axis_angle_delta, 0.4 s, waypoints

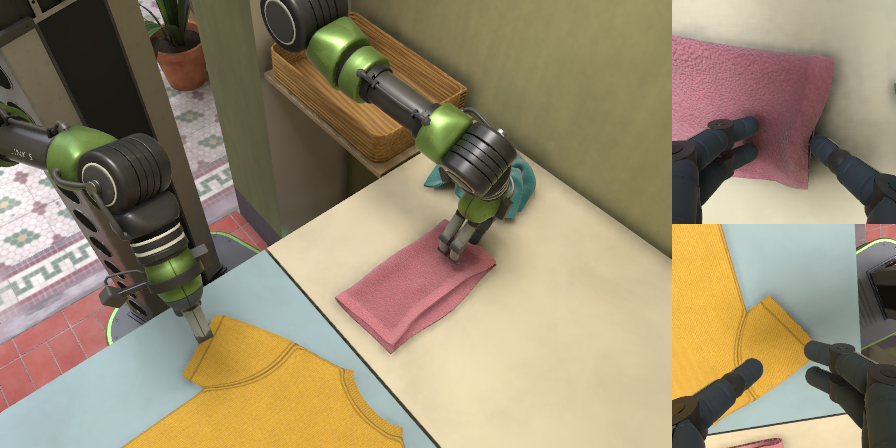R 331 -228 113, 0 0 -100, -91 42 0, 33, tips 0 -26 145, 12 24 147, -12 24 146. L 576 146 28, -4 -14 -99, 27 95 -14, 40, tips 0 29 145, 12 -28 147, -12 -28 146. Base. Camera 683 -412 776, -33 51 -79, 84 54 0

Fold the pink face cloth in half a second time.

right position: 0.0 0.0 0.0; gripper: 3.2; thumb: 0.0 0.0 0.0; index: 0.0 0.0 0.0; middle: 0.0 0.0 0.0
left position: 0.4 0.5 0.2; rotation: -0.50 -0.03 -0.87 1.1; gripper: 4.5; thumb: 0.0 0.2 0.0; index: 0.0 -0.3 0.0; middle: 0.0 -0.3 0.0
base: 0.0 0.0 0.0
